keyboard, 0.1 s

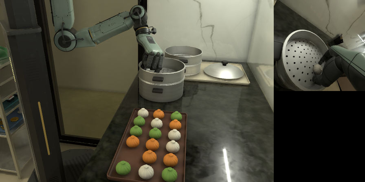R 53 415 1033, -19 97 -14, 59 0 -80, 28, tips 19 24 149, 20 89 150, 8 53 81, -13 49 72. Base. Camera 1336, 0 44 90, 100 0 0

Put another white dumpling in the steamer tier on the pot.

> r2 middle 0 0 3 ring 0 -1 1
